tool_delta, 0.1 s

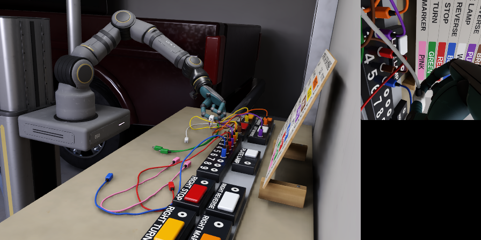R 117 294 980, -21 69 -69, 96 1 -28, 3, tips 14 28 90, 16 49 92, 5 38 52. Base. Camera 432, 2 29 96, 100 -6 0

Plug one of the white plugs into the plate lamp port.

R442556547493501496497t502518489i503482487m500500500 B500500500
